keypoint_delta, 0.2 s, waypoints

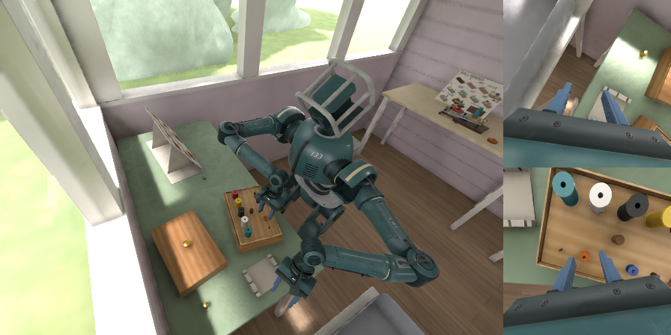R 127 854 578, -15 98 -15, -72 -1 69, 44. L 161 790 228, -27 92 -28, -75 -1 67, 56. Base. Camera 949, 5 70 71, 100 -8 0

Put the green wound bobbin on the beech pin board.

R485493526490499500501499510 L500500500 B500500500
